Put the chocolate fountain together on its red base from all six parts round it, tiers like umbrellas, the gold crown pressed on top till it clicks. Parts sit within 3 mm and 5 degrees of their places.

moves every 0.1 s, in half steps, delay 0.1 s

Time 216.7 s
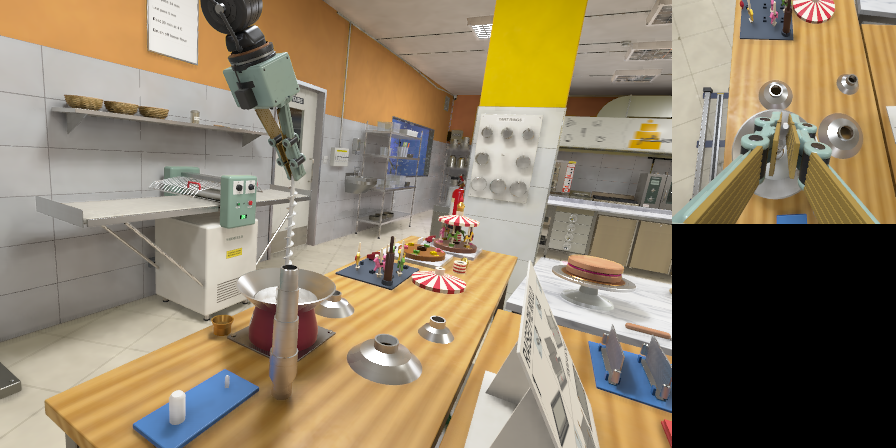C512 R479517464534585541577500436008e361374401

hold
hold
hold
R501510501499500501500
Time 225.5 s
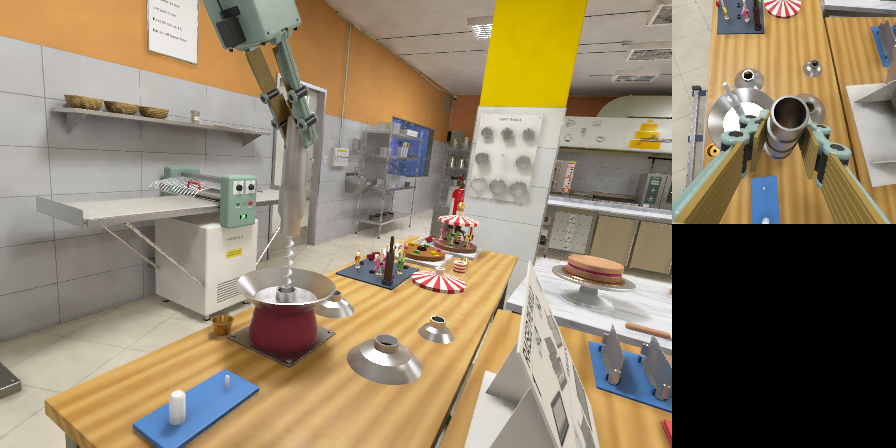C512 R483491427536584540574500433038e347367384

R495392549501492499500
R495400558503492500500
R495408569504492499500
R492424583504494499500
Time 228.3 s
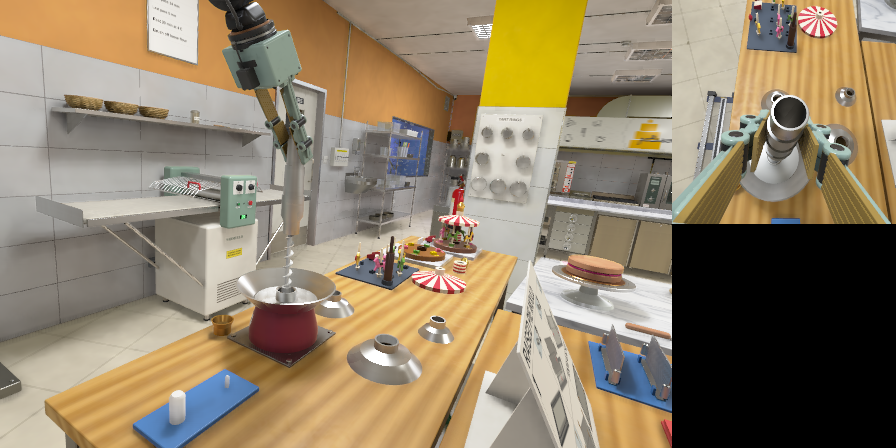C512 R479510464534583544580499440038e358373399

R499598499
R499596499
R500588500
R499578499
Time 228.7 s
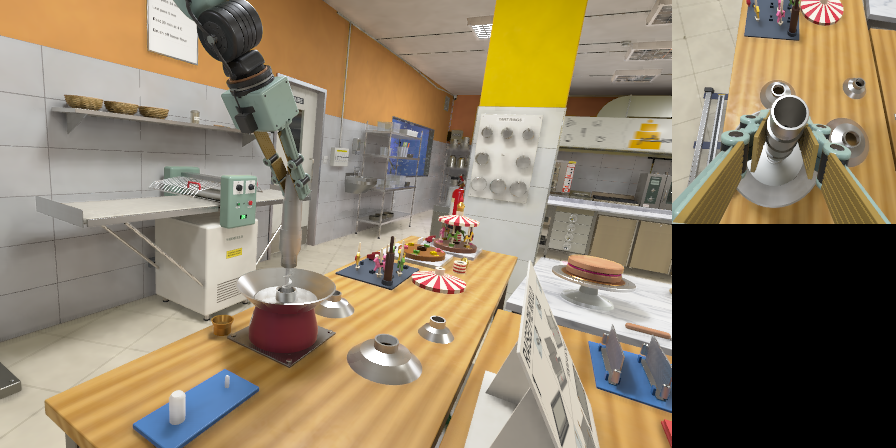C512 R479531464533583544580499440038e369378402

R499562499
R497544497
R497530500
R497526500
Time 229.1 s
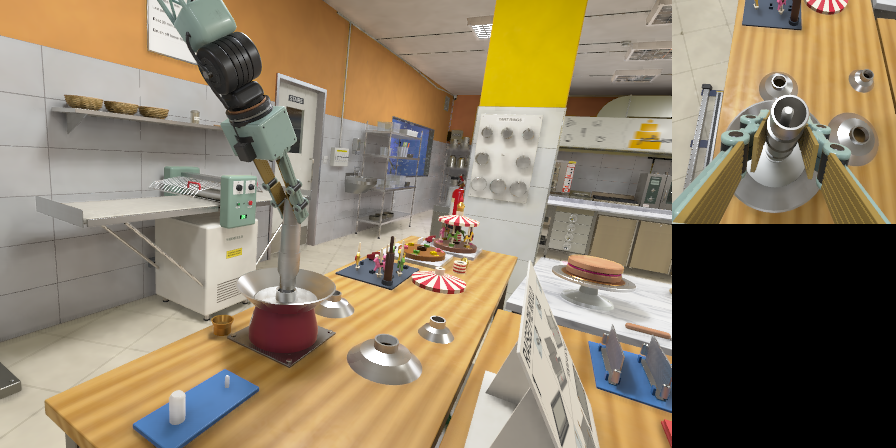C512 R479541464533583544580500440038e375382404

R500526500
R500526500
R499522499
hold
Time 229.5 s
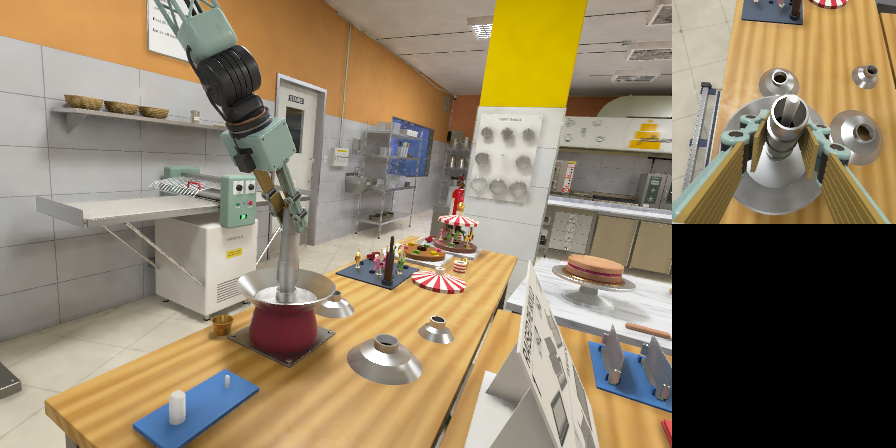C512 R479546464533584544580499440038e379384405

R500502500
R500498500
hold
hold
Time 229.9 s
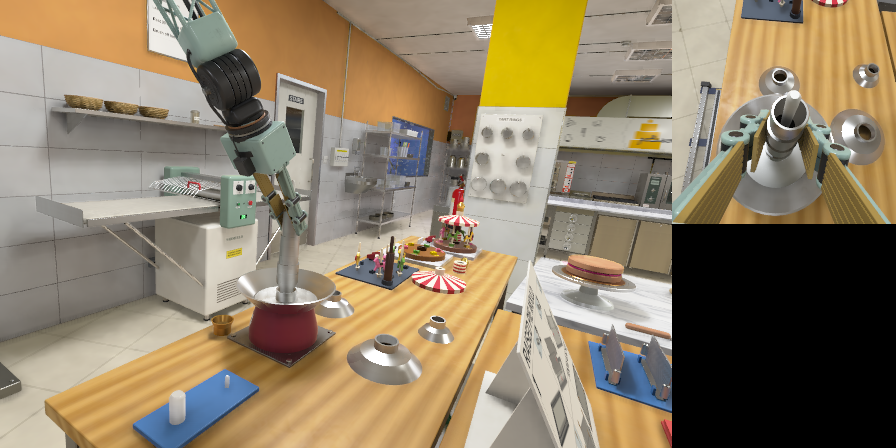C512 R479547464533584544580499440038e379385405

hold
R500500500500500500535
hold
hold
hold
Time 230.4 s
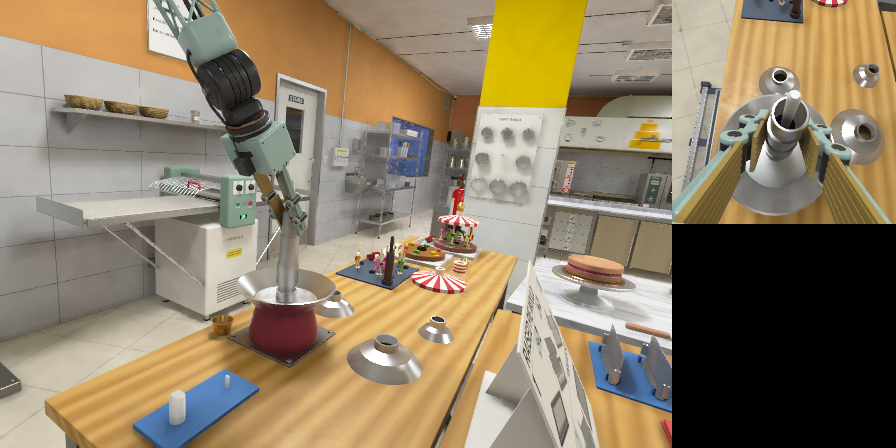C512 R479547464533584544580499440053e379385405

hold
hold
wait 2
R493484490
R485466479
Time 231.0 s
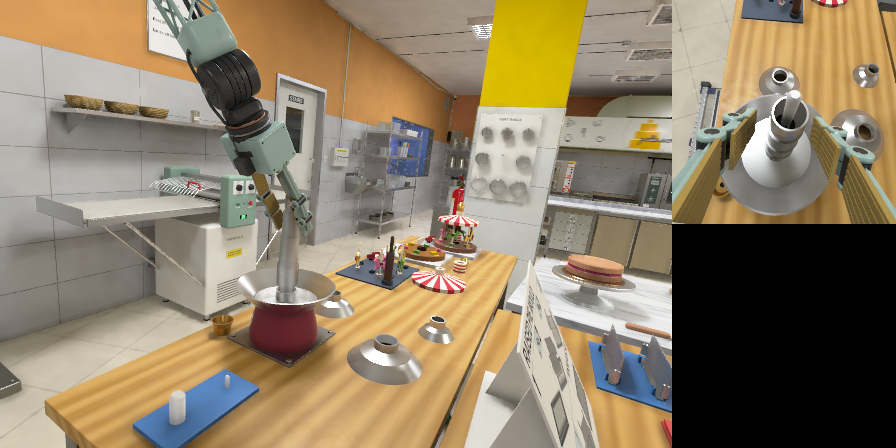C512 R479547464533584544580499440073e378384405

R475452452
R474458430500498500504
R489486409
R509514404501498501505
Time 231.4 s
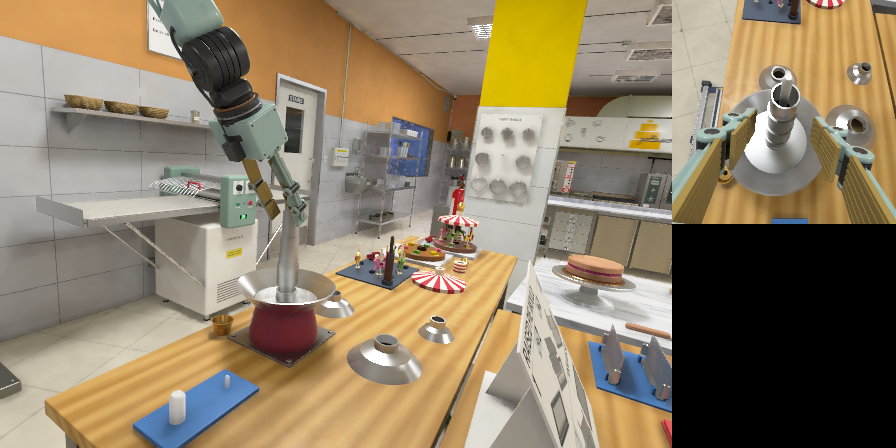C512 R474538453534583544581499441077e371378396

R540546415501500501500
R564560434
R580564455500502500500
R588566467501504499500
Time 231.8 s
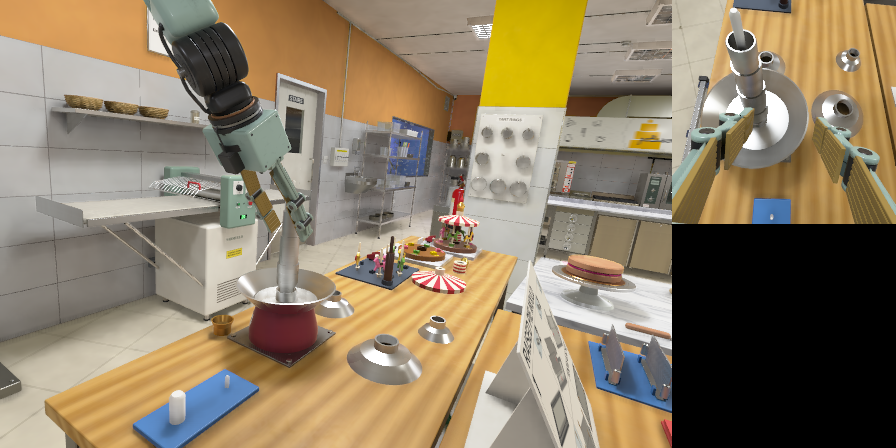C512 R484547437533583546581500441080e385386390

R588566478500506497500
R591566487500506497500
R592566496500506494500
R591566501500508494500
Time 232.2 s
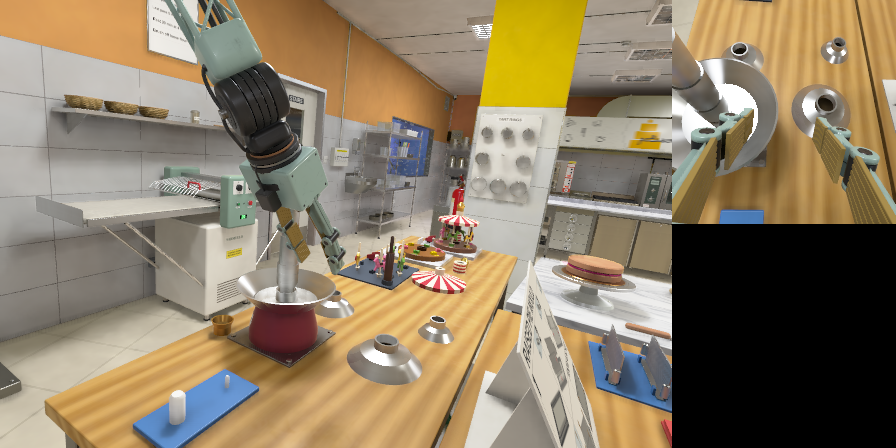C512 R502561433533583546580502439080e403400388

R588570509500510494500
R586572513501510496500
R580576516501510496500
R575576516501510493500
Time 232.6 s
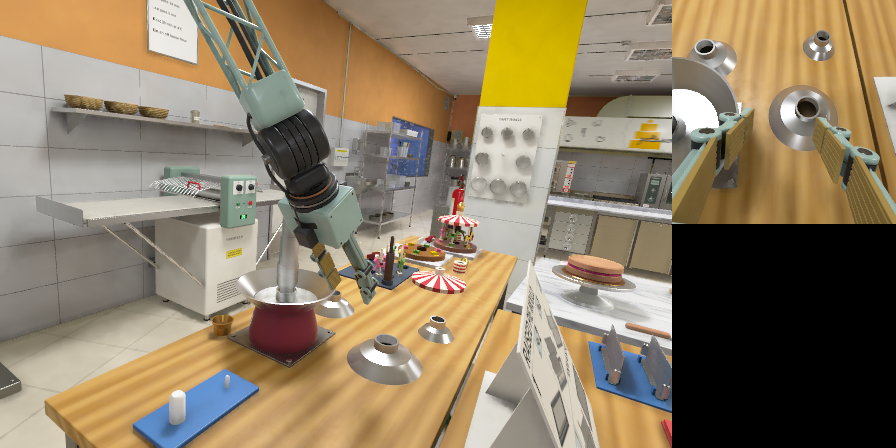C512 R519576435536582545577502436080e418415391

R564570516501508493500
R554560512500508494500
R540544509
R528530509
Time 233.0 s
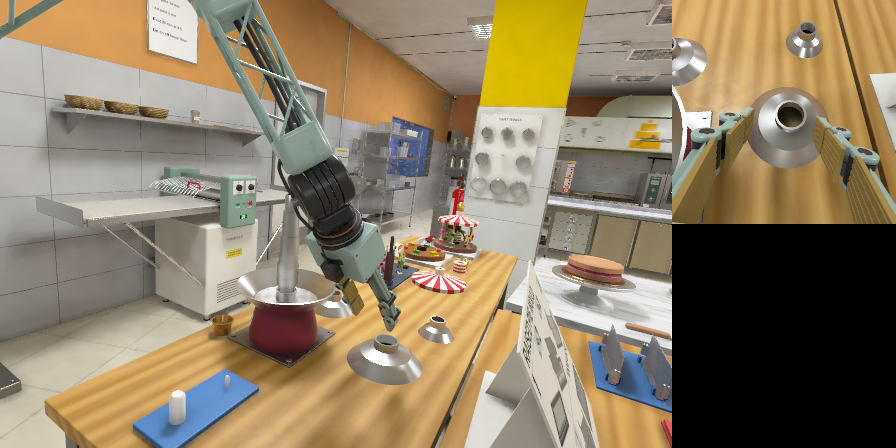C512 R532590437539581544574501432080e428428393

R516514504500504497500
hold
R501500501500502497500
hold
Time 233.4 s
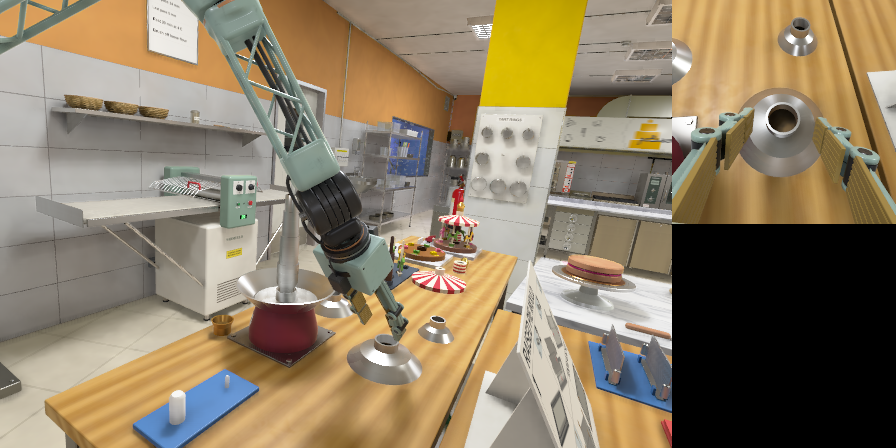C512 R534593438540581543573501431080e429430394

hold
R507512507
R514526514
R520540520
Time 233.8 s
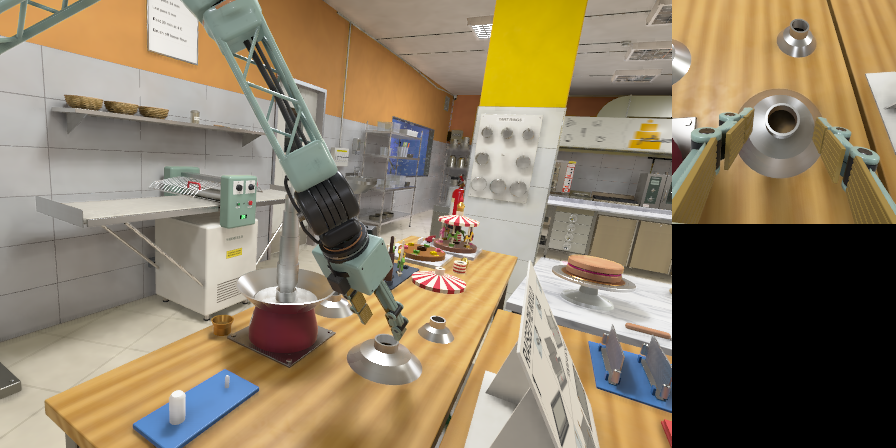C512 R535594439541581543572500431080e431432395

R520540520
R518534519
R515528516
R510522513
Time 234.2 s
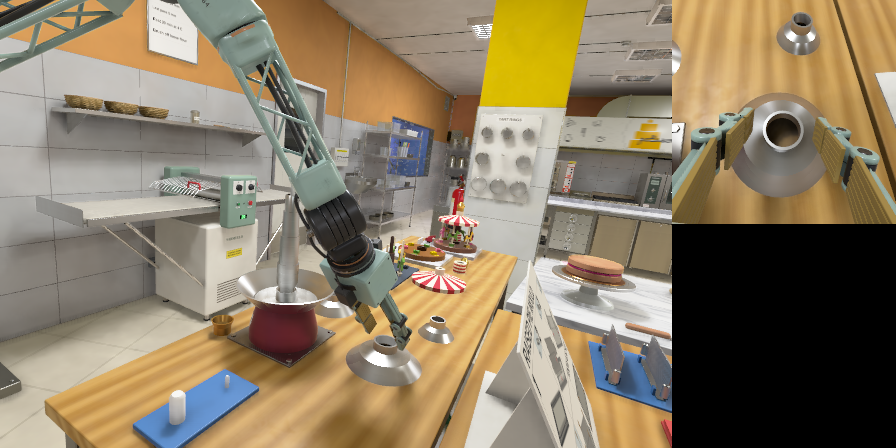C512 R539602443540581543572500431080e435440398

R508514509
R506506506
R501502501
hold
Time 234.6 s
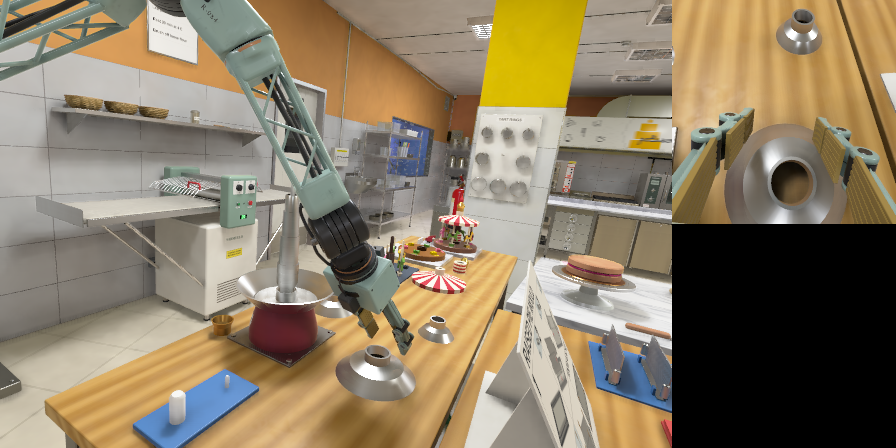C512 R540605444541581543572500431080e436442399

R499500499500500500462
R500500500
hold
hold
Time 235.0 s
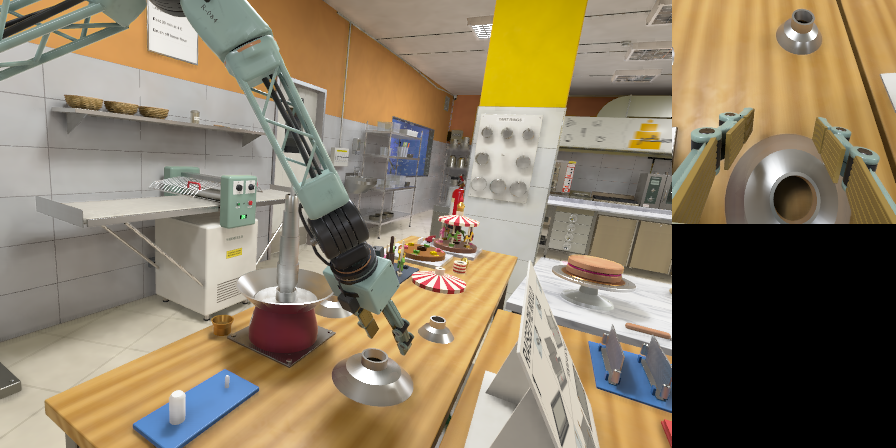C512 R540605444541581543572500431071e436442399

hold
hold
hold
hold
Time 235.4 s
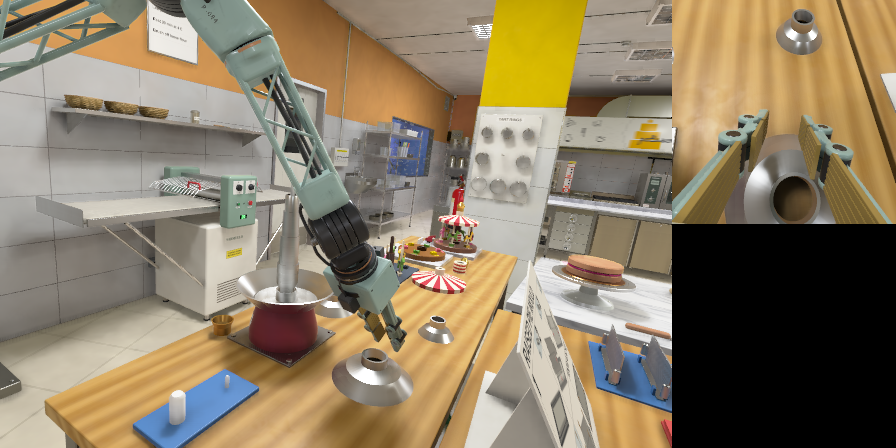C512 R540605444541581543572500431042e436442399

R496494493500500500540
R493488487
R489482477
R486482472
R480484463
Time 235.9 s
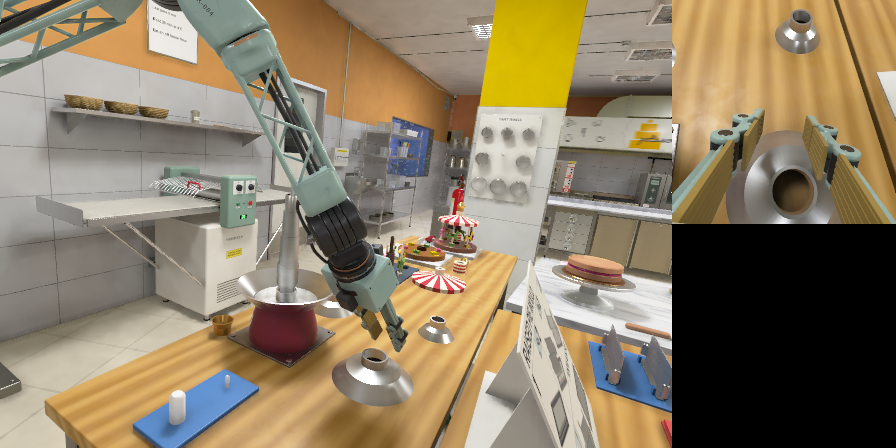C512 R539602441541580543572500431068e434438396

R475486455
R475494452
R476502453
R482514464
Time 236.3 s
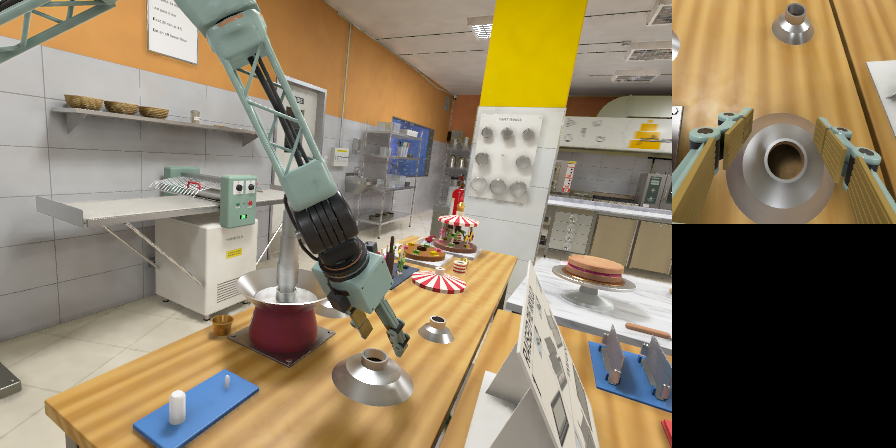C512 R534600432542580543572499431082e432434390

R486522474
R493522487
R497518494
R497510497
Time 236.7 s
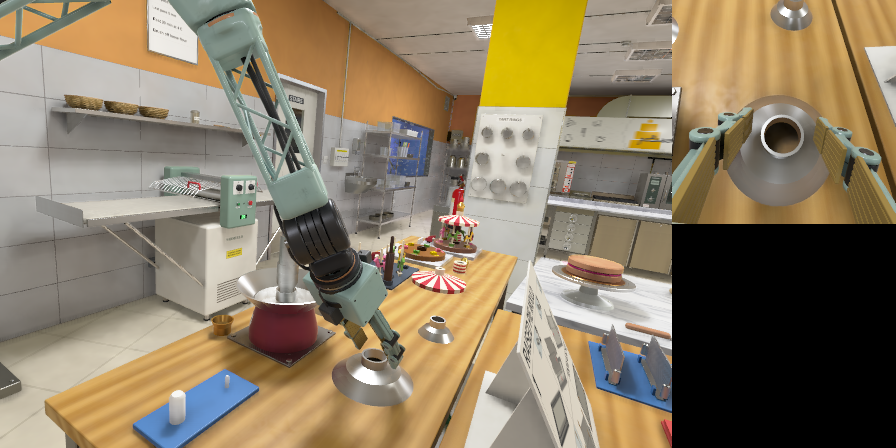C512 R532604427541580543572500431082e434436387

R499504499
hold
R500500500500500500460
hold
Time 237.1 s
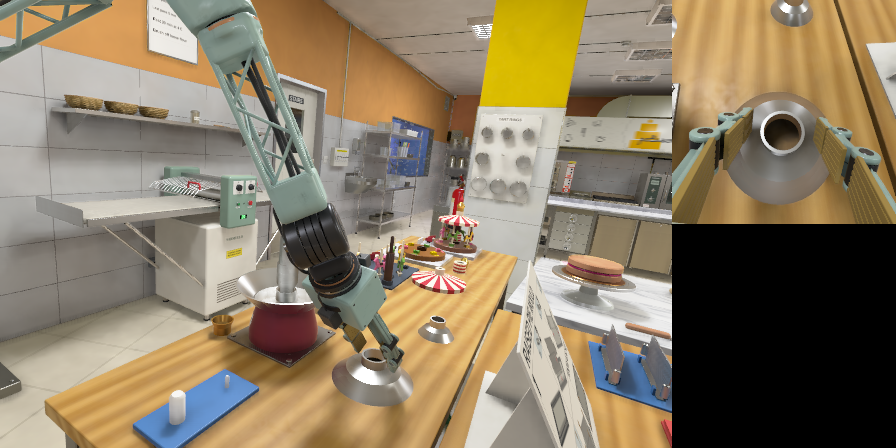C512 R532605427541581543572500431082e434436387

R500500500
hold
hold
hold
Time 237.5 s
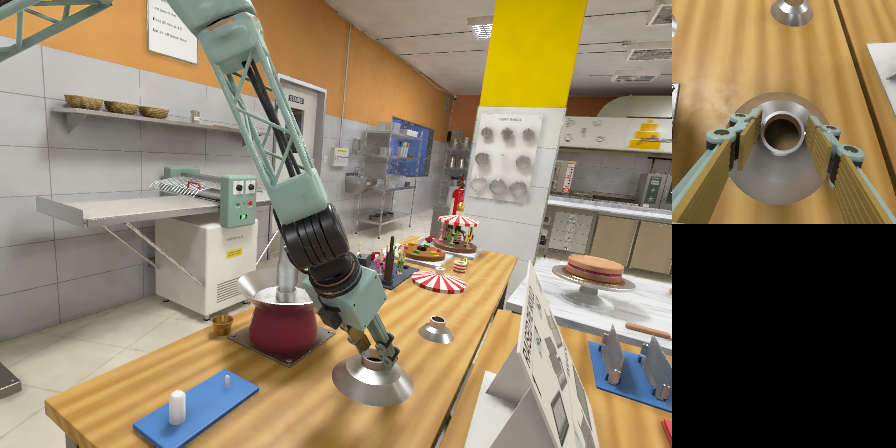C512 R532605427541580543572500431053e434437387

hold
hold
hold
hold
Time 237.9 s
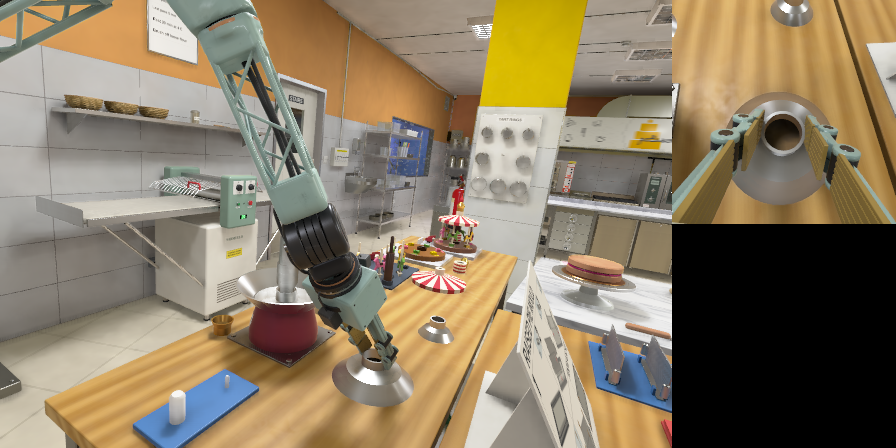C512 R532605427541580543572500431053e434437387

R500482500
R499462501
R494432503
R490412504500498500500
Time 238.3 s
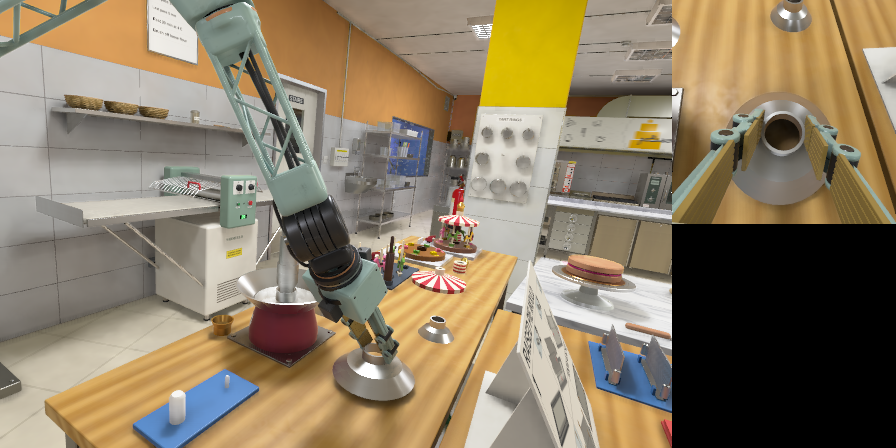C512 R531598427541580543572500431053e431431387

R484398507
R480390511499496501500
R477386514
R476386515501496501500
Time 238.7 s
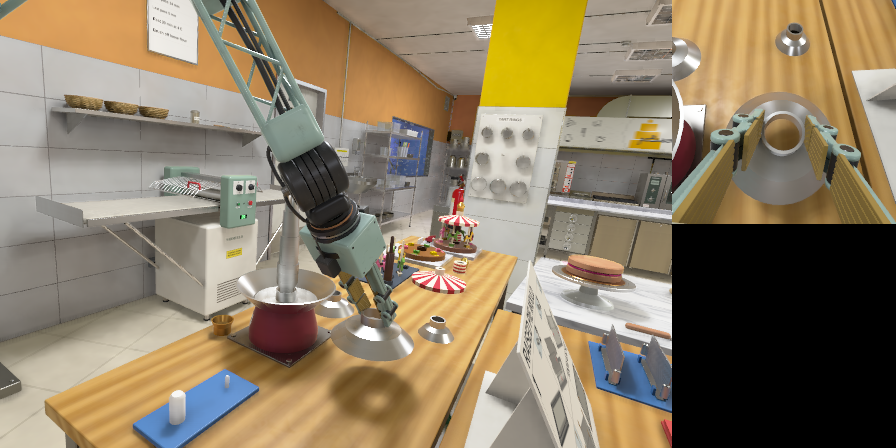C512 R528576429541581543573499432053e419416388

R473386515501496501500
R473388515501494501500
R473386515
R474386514501496501500
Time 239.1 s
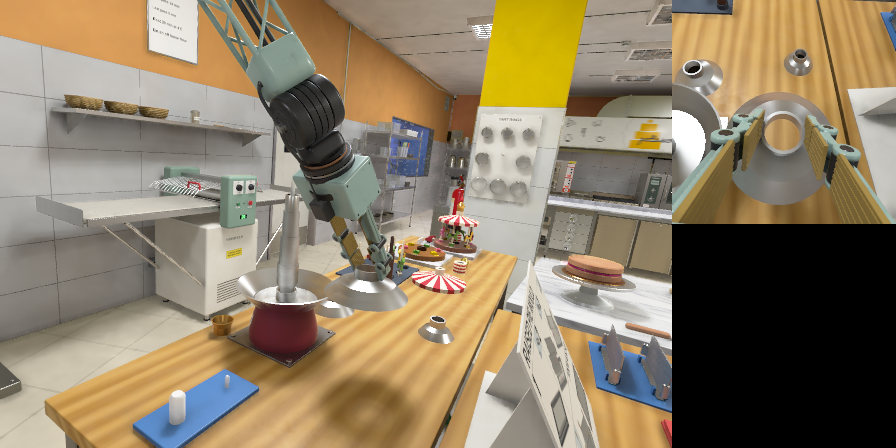C512 R522552432540581544575499434053e405401388

R472386517501496501500
R470388518500494500500
R467390521
R463390522501496501500
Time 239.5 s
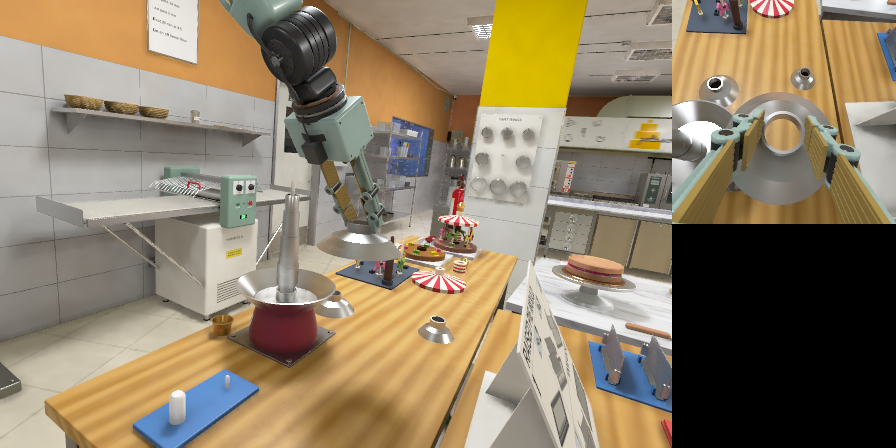C512 R516530435539581545577499436053e390389389

R457392528501496501500
R453398532
R445408541503496500500
R435418548503494500500
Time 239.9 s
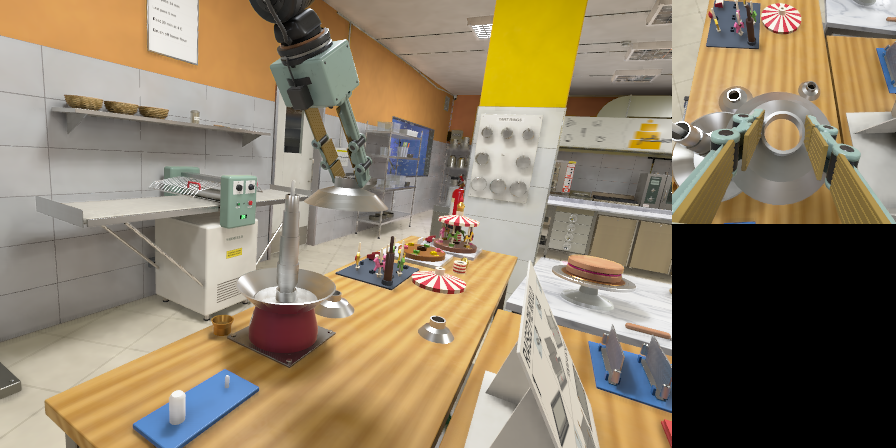C512 R506509442538581546578499437053e374379390

R425440557
R417468564
R416504569500496503500
R420530564
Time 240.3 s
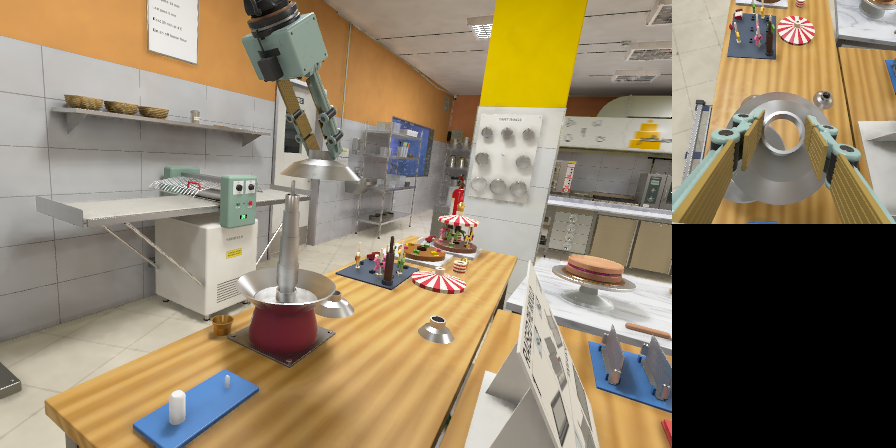C512 R490501454538580546579499438053e359373394

R439552552
R453560538503496503500
R472558522
R484554510
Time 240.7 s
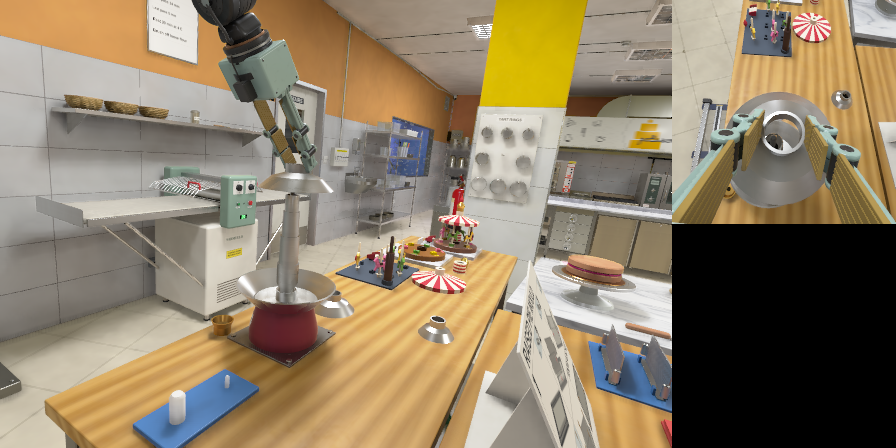C512 R479513463537580547580499439053e358373397

R494540503500498503500
R500528500
R500514497
hold
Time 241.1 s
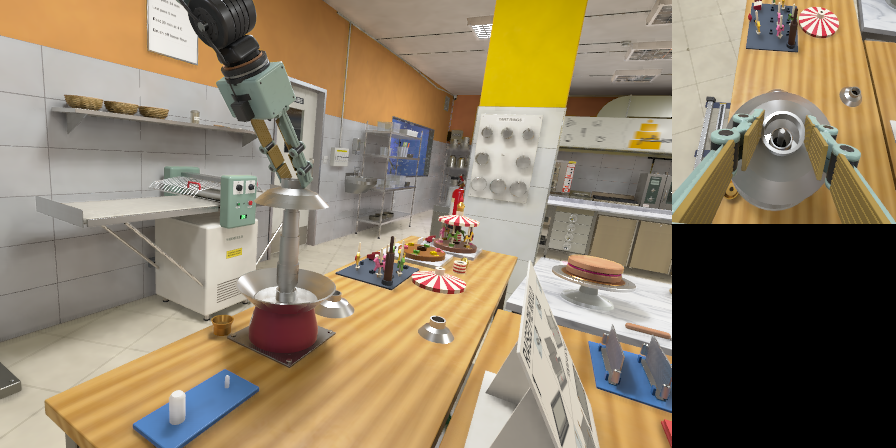C512 R479519463535580548580500440053e362375399

R499498499
hold
R500502500
R499516501
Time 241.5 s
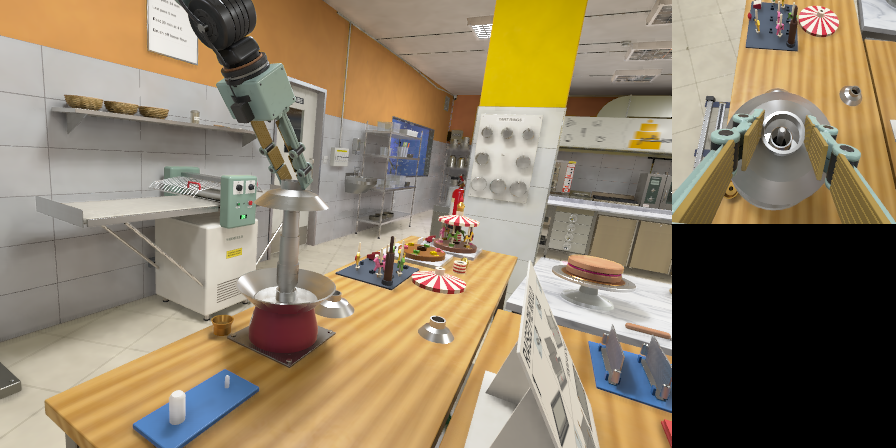C512 R479520463535581548580500440053e362375399

R500534503
R500554503
R500566500
R500570500499500499500
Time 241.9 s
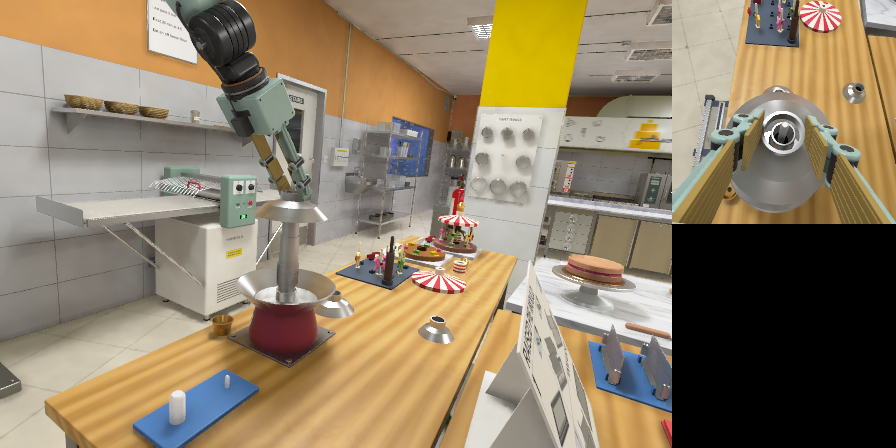C512 R479530463536580548580500440053e368378401

R499566499
R499562499
R499556499
R499546499
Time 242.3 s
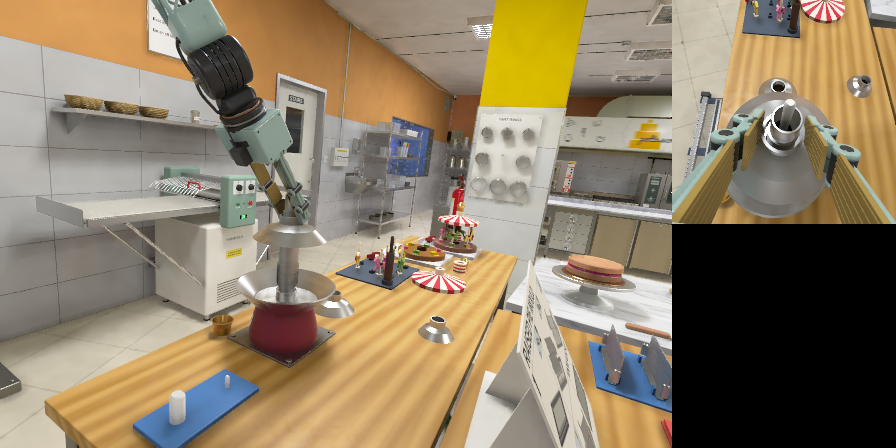C512 R479543463536580547580500440053e377383403

R499534499
R499530499
R499536501
R499544501
